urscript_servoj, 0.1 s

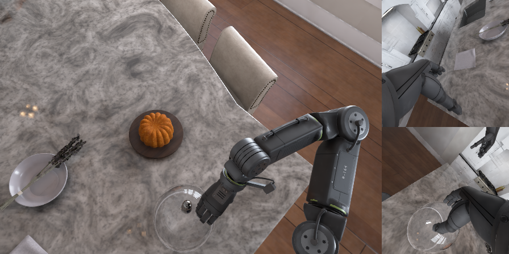R joints 64 117 -43 139 129 -61 -24, 293 -301 254, 0 0 -100, 66 75 0, 56, tips 13 5 105, 18 73 105, 3 74 105, -10 74 102, -23 77 91. L joints 140 9 -115 86 105 -69 71, 525 -34 358, 0 0 -100, -100 0 0, 81, tips 13 10 103, 18 -89 104, 3 -90 105, -11 -90 102, -24 -88 86. Torso joints 777. Camera 407 -148 1009, -5 -47 -88, -100 0 6
servoj([1.1083, 2.0471, -0.7519, 2.4253, 2.2548, -1.0677, -0.4109]) # right
rq_move(78) # right
set_thumb([0.013, 0.005, 0.105]) # right
set_index([0.018, 0.073, 0.105]) # right
set_middle([0.003, 0.074, 0.105]) # right
set_ring([-0.010, 0.074, 0.102]) # right
set_little([-0.023, 0.077, 0.091]) # right
servoj([2.4441, 0.1545, -2.0010, 1.5006, 1.8409, -1.2053, 1.2463]) # left
rq_move(0) # left
set_thumb([0.013, 0.010, 0.103]) # left
set_index([0.018, -0.089, 0.104]) # left
set_middle([0.003, -0.090, 0.105]) # left
set_ring([-0.011, -0.090, 0.102]) # left
set_little([-0.024, -0.088, 0.086]) # left
set_torso([0.777])

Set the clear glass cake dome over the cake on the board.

servoj([0.9811, 1.9983, -0.5765, 2.3779, 2.1296, -1.0541, -0.1147]) # right
rq_move(66) # right
set_thumb([0.013, 0.004, 0.105]) # right
set_index([0.018, 0.075, 0.105]) # right
set_middle([0.003, 0.075, 0.105]) # right
set_ring([-0.010, 0.075, 0.102]) # right
set_little([-0.023, 0.078, 0.091]) # right
